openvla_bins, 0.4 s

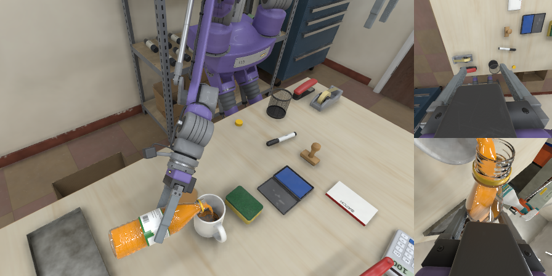R -109 202 511, -34 93 -16, 36 -3 -93, 61. L 473 -328 650, -5 69 72, -79 41 -45, 80. Camera 632, 5 -69 -72

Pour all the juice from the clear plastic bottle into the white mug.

129 127 127 125 124 132 176 128 128 128 128 128 128 255
